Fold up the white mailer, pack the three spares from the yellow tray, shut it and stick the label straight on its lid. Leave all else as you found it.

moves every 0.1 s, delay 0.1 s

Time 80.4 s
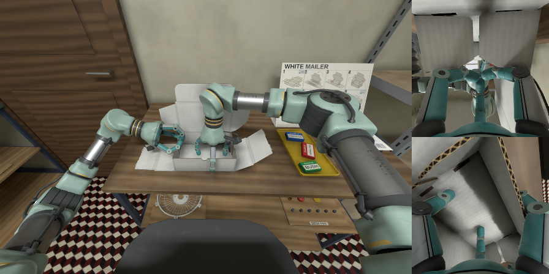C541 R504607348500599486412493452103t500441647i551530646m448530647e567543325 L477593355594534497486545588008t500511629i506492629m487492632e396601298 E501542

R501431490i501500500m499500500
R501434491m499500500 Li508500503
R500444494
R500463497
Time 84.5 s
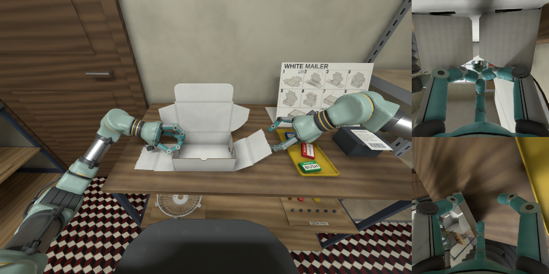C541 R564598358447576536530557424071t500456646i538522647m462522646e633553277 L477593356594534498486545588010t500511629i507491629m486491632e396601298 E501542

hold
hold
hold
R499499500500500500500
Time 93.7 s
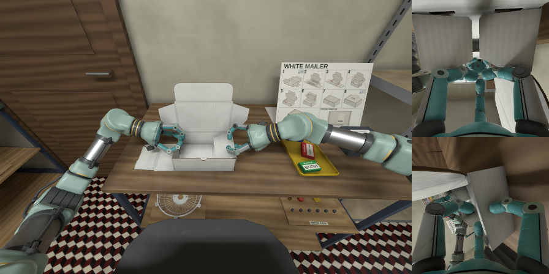C541 R521599357423558528524566429037t500479633i523513630m471513632e619560296 L477593356594534498486545588011t500511629i507491629m486491632e396601299 E501542

R495508500499503488500t500502500i502501503
R496509500499504485500t500502500
R497509500499506483500t500501498i497498500m507500498
R497510500498507481500i495498499
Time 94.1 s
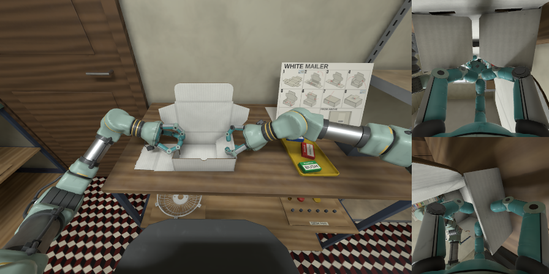C541 R520601357434569530531561427037t500480633i525514631m472513632e616553300 L477593356594534498486545588011t500511629i507491629m486491632e396601299 E501542

R498510500498507480500m505500499
R499510500498507479500e474471521
R499510500498507478500e471472522
R500510500498507477500t500503499i496499499m501500500e466471523
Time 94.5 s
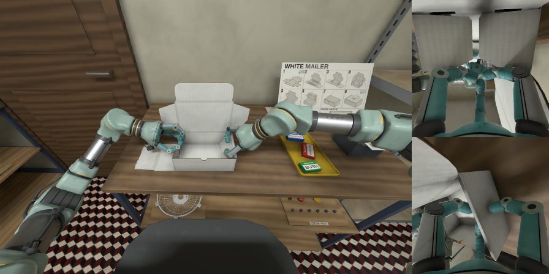C541 R520604357454582533538552424033t500479631i522512630m476512631e609544306 L477593356594534498486545588010t500511629i507491629m486491632e396601298 E501542

R501510500498507476500t500504499m502499500
R502510500498507476500t500505498i496498498m502497499
R502510500498507477500t500505498i496498498m506498497
R503511500498506478500t500505498i495497498m506498497
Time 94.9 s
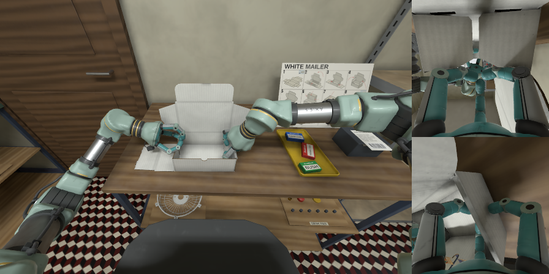C541 R521607357479592534545540420029t500481631i520511630m479510630e597535314 L477594356594534498486545588010t500511629i507491629m486491632e397601298 E501542

R504513499497506480500t500505499m505499498
R504514499496505483500t500506498i494496497m504499499
R505516498496504487500t500506499i492496497
R506517498496502491500t500507498m504500499
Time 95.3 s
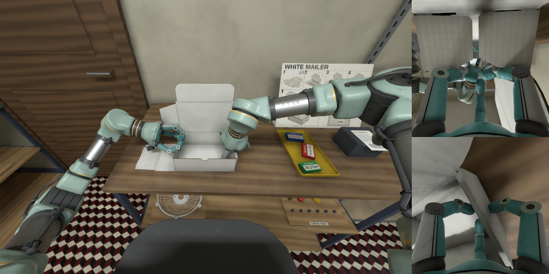C541 R521608358499594533548530418026t500481629i522511630m482508628e585530318 L478594356594534498486545588010t500511629i507491629m486491632e397601299 E501542

R506518497495500495500i490496496m504500499
R507518497
Rt500508498i488495495m504500499
hold
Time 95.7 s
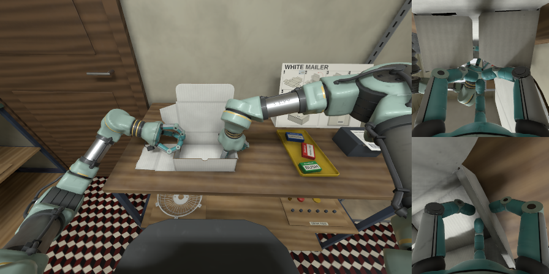C541 R521609357503595532550526418025t500482628i523511629m484506626e583529319 L478594356594534497486545588010t500511629i507491629m486491632e397601299 E501542

Rt500508498i486494495m505501500
hold
Rt500509498i485494494m506500499
R506513498
R505508498497500502500t500510497i484493493m507500498
R504502498497499506500i483493492m507500497
R504500498498498509500t500511496i482492492m508499497
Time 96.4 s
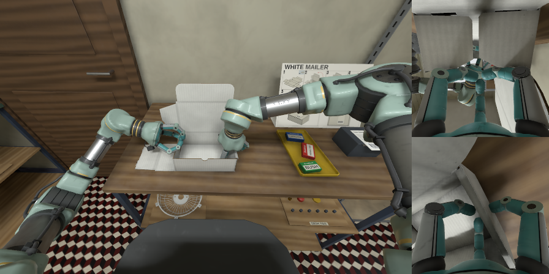C541 R521609357502595531551526418023t500482629i523511629m485505627e584530319 L478594356594534497486545588010t500511629i507491629m486491632e397601299 E501542

R505499497498498510500
R506499497499498510500t500511494i481491490m507500497
R506499498499498509500t500512491i481490488m507500496
R506501498499499507500t500517490i478489487m510498495
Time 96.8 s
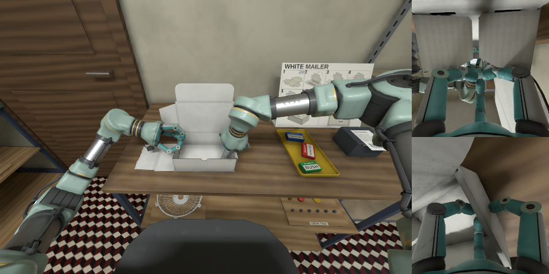C541 R521608357492595530550530419020t500483631i522511630m487503626e589532317 L477594356594534498486545588010t500511629i507491629m486491632e397601298 E501542

R505502498499500503500t500517489i479488486m511498494
R504503498499501499500
R504503498500502495500t500515490i479487485m509498496
R502503499500503492500t500513492i480488486m510496494
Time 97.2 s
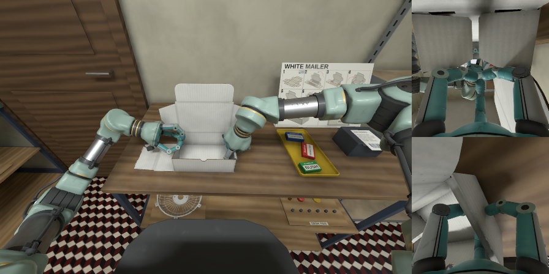C541 R522609356488595529550531419007t500491628i516508629m492502624e592533316 L477594356594534498486545588010t500511629i507491629m486491632e396601298 E501542

R503504500500503490500t500514491i479487485m511496493
Rt500514490i479487483
Rt500514489i478487482m512495491
hold
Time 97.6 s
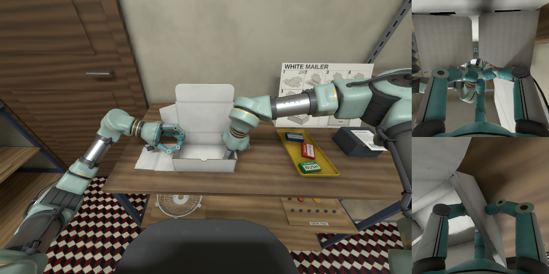C541 R522609356497595530550527418007t500491629i515508630m493502625e587531317 L477594356594534498486545588010t500511629i507491629m486491632e397601298 E501542

hold
R503506500499501497500
R503508500499501494500
R503510500499501492500
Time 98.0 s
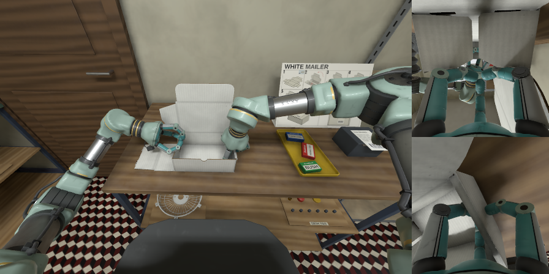C541 R522609357499595530550526418007t500491629i515508630m493502625e585530318 L477594356594534498486545588010t500511629i507491629m486491632e397601298 E501542

R503511500499500491500i478486481
R504512499498500493500
R504513499498500495500t500514491i477487482
hold
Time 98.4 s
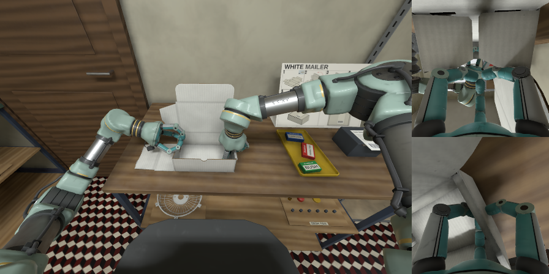C541 R523609357507595530552522418006t500492628i515509630m493503625e581528319 L477594356594534498486545588010t500511629i507491629m486491632e397601299 E501542

hold
hold
R504511499t500510494i482489487m509496493
R503510499t500504498i493496497m503498498
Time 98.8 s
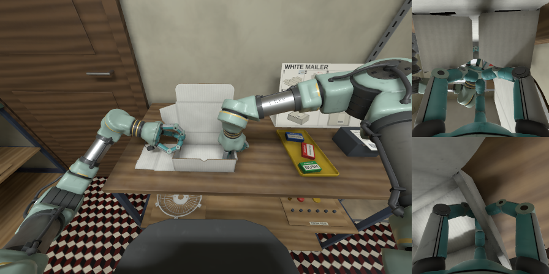C541 R523609357509595530553521418006t500492628i515509630m493503625e580528320 L477594356594534498486545588010t500511629i507491629m486491632e397601299 E501542

R502508499t500499500i500500501m499500500
R501505500t500498500i501501500m498501500
R500500501t500497500i502502500m497502500
R499495501500500500500t500496501i503502500m496503501
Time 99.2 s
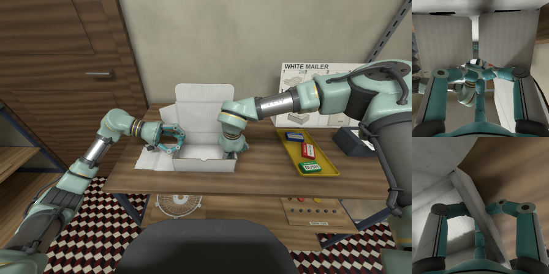C541 R523611356510595529553520417010t500490628i517510630m491503625e579528320 L477594356594534498486545588010t500511629i507491629m486491632e396601298 E501542

R499494500t500482503i511507503m487508504
R498494500t500478505i513507507m484511507
R499496500t500484505i509505504m485510507
Ri503502501
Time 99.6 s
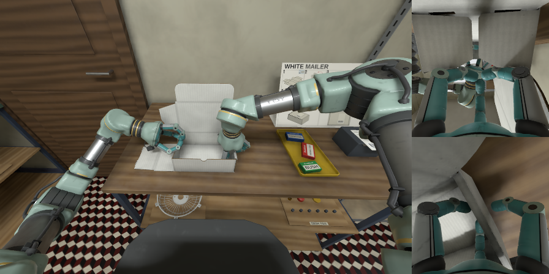C541 R522609357510595529553520417044t500469633i528516635m477513632e578527319 L477594356594534498486545588010t500511629i507491629m486491632e396601298 E501542

Ri500500498m495503502
L501511500
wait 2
R500490500t500497503i503502504m497502504
R500479500
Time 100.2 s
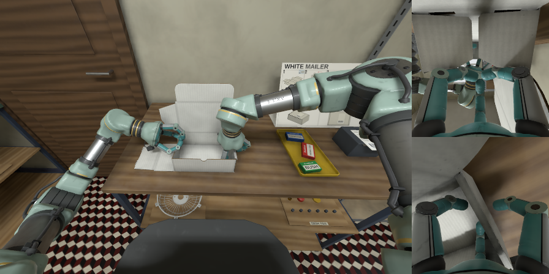C541 R522609357510595529553520417049t500468634i528516634m472516634e578527319 L477594356594534498486545588010t500511629i507491629m486491632e396601298 E501542

R500465500
R500456500
R500452500t500499500
R499455500500501500500
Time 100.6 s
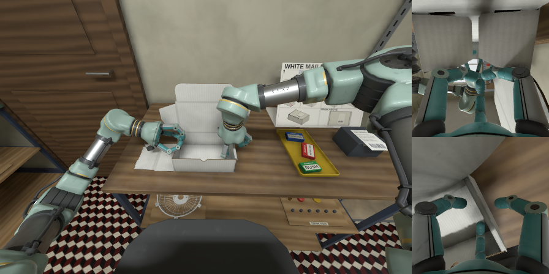C541 R522598357510595529553520417056t500465637i531518637m469518637e579519316 L477594356594534498486545588010t500511629i507491629m486491632e396601298 E501542

R496468499498508501500
R492483499497515503500
R489494498496521505500
R488498499496523505500
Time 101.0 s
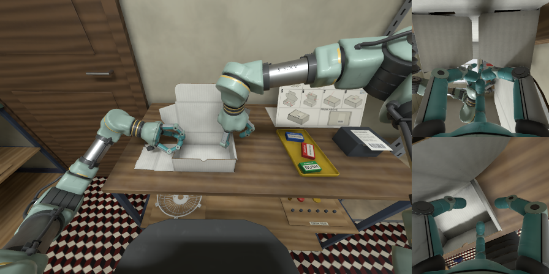C541 R520588356510596526544519412056t500464637i531518637m469518637e577515316 L477594356594534498486545588010t500511629i507491629m486491632e396601298 E501542

R488499498495523505500
R488500498495523505500
R488500498495524506500
R488500499495524506500t500500501
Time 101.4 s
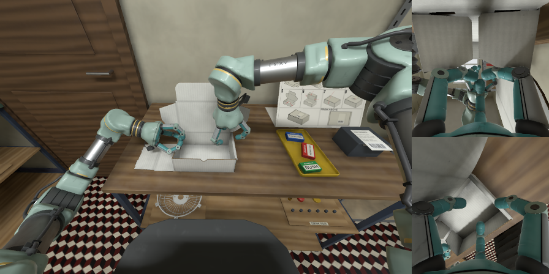C541 R516588355511598518518516403056t500464637i531518637m469518637e573517317 L477594356594534498486545588010t500511629i507491629m486491632e397601298 E501542

R488500499495524506500
R489500499495524505500
R488500498496523505500
R488500498496523505500
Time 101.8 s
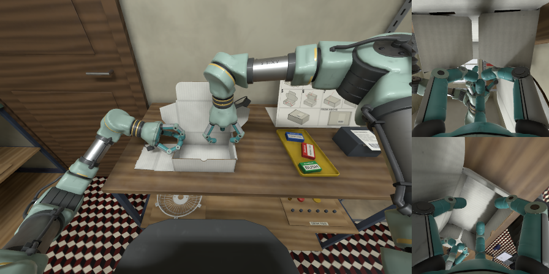C541 R513588355508599511493512401056t500464638i531518637m469518637e571519319 L477594356594534498486545588010t500511629i507491629m486491632e397601298 E501542

R489500498495523505500
R489500499495524506500
R489500498495524506500e494506503
R489500498496522505500e495506503
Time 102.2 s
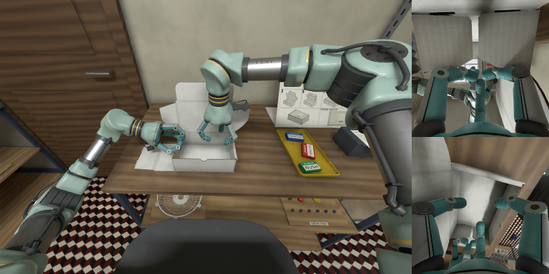C541 R508588354504600504463505407056t500464638i531518637m469518637e568522320 L477594356594534498486545588010t500511629i507491629m486491632e397601298 E501542

R492500498497516504500e496504502
Re498504502
hold
hold
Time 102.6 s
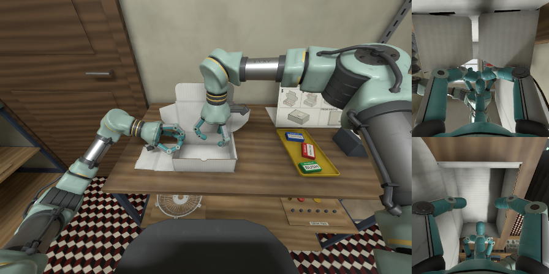C541 R506588353500600500447500415056t500464638i531518637m469518637e567523321 L477594356594534498486545588010t500511629i507491629m486491632e397601298 E501542

hold
R499520501
R497540501500499500500
R497557501
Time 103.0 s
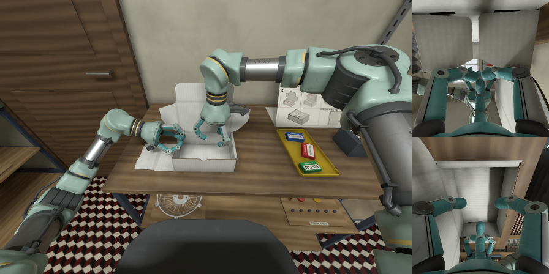C541 R505591354500600500447500415056t500464638i531518637m469518637e567526322 L477594356594534498486545588010t500511629i507491629m486491632e397601298 E501542

R498559501
R500549500
R501536500
R501525500
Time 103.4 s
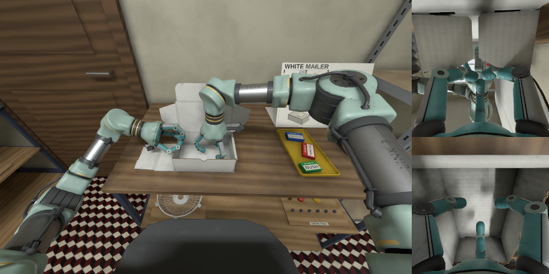C541 R505609354500600500448500415056t500464638i531518637m469518637e567537324 L477594356594534498486545588010t500511629i507491629m486491632e396601298 E501542

R500520499
R500516499
R500516499t500499500
hold
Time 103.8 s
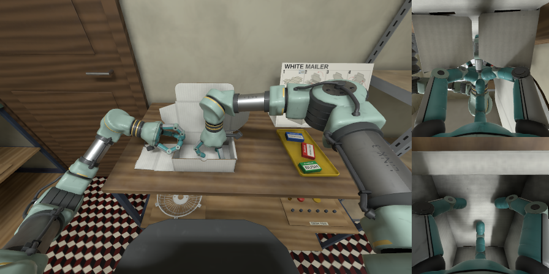C541 R505614354500600501447500415056t500464637i531518637m469518637e567539325 L477594356594534498486545588010t500511629i507491629m486491632e396601298 E501542

Ri500500501
Rt500500502
Ri499500502
Ri499499503
Rt500500503m499500502
Rm499500503 L501506501
Rt500500503i499499504 L501495501
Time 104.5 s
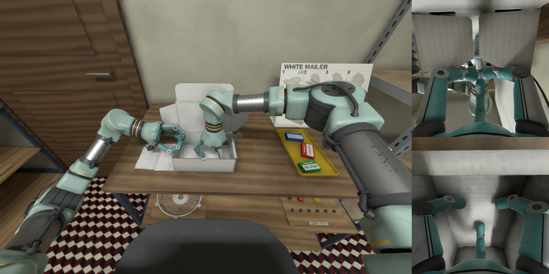C541 R505614355500600501447501415056t500464636i532518636m469518636e566539326 L477594357594534498486545588011t500512629i507492629m486491632e397601299 E501542

L499484501
Rm499500503 L495472501
Rt500499503 L484463501t500502501i503499501m499500501
L468463500
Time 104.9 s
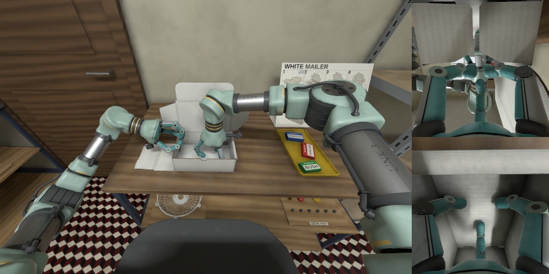C541 R505613354500600501447500415056t500465637i532519637m469518637e566539325 L477590356594533497486547587017t500516632i514492632m486491632e396599300 E501542

L459472500500500503500
Rt500499502m498500502 L459489500500500511500e477473499
Ri498499503 L465502500500500517500
L469509500500500522500
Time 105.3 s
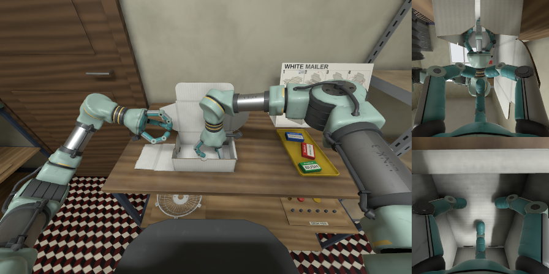C541 R505613354500600501447501415056t500465637i532518637m470518637e567539325 L466580356593537497484546587019t500517632i515491632m485492633e389591300 E501542

Ri498499503m497500502 L470511500500500523500
L469511500501500524500
Rt500499501 L469511500501500523500
L469511500500500524500
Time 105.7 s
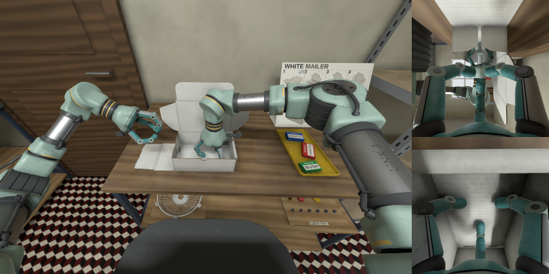C541 R505613354500600501447500415056t500465637i532518637m470518637e567539325 L455584356581558498473540588019t500517632i515491632m485491633e383581300 E501542

L470512500500500524500
L470512500500500524500
L470513500501500523500
R501516499m496501503 L470513499500500523500
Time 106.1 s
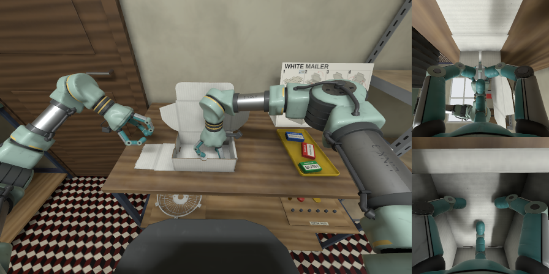C541 R505613354500600500447500415056t500464637i532518637m469518637e567539325 L443590356560580498463530588019t500517632i515491632m485491633e379569300 E501542

L471515499500500523500
Rt500500502 L472516500500500524500
Rt500500501 L476523500501500524500
L482534500501500524500
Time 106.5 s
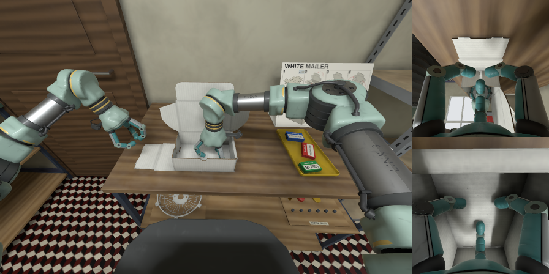C541 R505613354500600500447500415056t500464637i532518637m469518637e567539325 L432595356537593499456519588019t500517632i515491632m485491633e377563300 E501542

Rt500501501 L488535500500500519500
L494524500500500512500
Ri497500503m495501503
hold
